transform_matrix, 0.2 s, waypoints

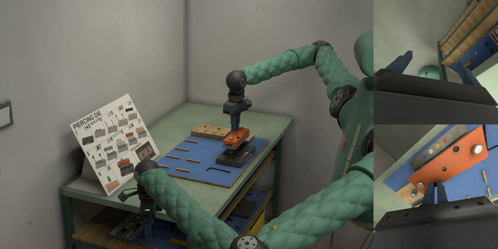R 484 -498 133, 0 0 -100, 71 70 0, 8. L 814 91 -3, 0 0 -100, 0 -100 0, 110. Base. Camera 682 1642 960, 0 -94 -35, -100 0 0
right matrix: -0.700 0.714 -0.001 0.484 0.714 0.700 0.000 -0.498 0.000 -0.001 -1.000 0.133; gripper: 0.008
left matrix: 1.000 0.000 -0.002 0.814 0.000 -1.000 0.002 0.091 -0.002 -0.002 -1.000 -0.003; gripper: 0.110
base: 0.000 0.000 0.000

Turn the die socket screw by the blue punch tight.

right matrix: -0.291 0.957 -0.002 0.485 0.957 0.291 0.001 -0.498 0.002 -0.002 -1.000 0.133; gripper: 0.000
left matrix: 1.000 0.000 -0.001 0.814 0.000 -1.000 0.001 0.091 -0.001 -0.001 -1.000 -0.003
